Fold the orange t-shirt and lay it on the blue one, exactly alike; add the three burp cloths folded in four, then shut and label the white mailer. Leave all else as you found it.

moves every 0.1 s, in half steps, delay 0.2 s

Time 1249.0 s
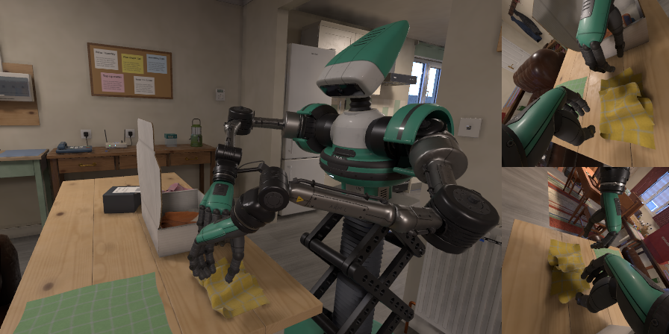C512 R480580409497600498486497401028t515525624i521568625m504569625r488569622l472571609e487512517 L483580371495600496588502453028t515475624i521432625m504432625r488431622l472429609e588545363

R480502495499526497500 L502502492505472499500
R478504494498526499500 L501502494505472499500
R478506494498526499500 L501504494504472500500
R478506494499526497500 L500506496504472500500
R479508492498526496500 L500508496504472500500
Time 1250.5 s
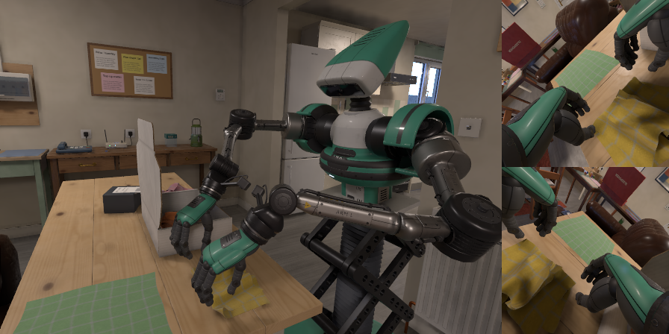C512 R465588404504600494426498432028t515525624i521568625m504569625r488569622l472571609e489515506 L483587369496600506597502522028t515475624i521432625m504432625r488431622l472429609e593549363

R501530498 L499528502
R500516500 L500516500
R502506501
hold
hold
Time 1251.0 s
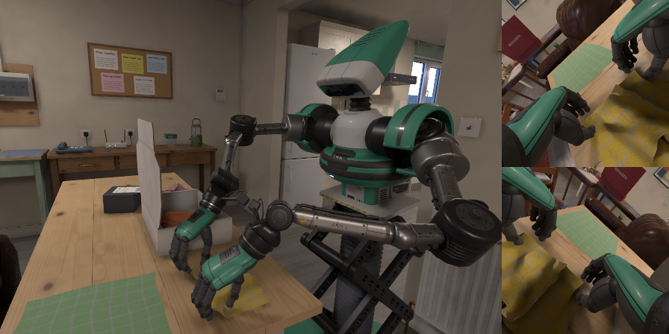C512 R465596403504600494425499434028t515525624i521568625m504569625r488569622l472571609e489520503 L483596370496600506597502526028t515475624i521432625m504432625r488431622l472429609e593552365

hold
hold
R500498500
hold
hold
R500498500
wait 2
R499492497500502500500 L501496498
R498488492e503488490 L500494496
R498490487 L500492493
R498494485 L501494491
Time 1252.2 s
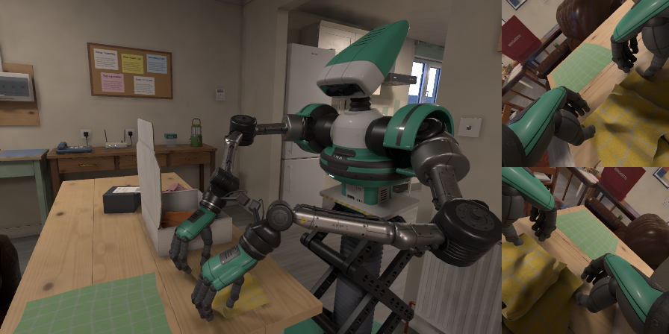C512 R465595402504600493424498435028t515525624i521568625m504569625r488569622l472571609e490520503 L483595369496600506597502526028t515475624i521432625m504432625r488431622l472429609e593552365

R499498483499500502500 L501498491
R498502485 L500500493
R498508492 L500504496
R501512498 L500508500
L502508501501500498500
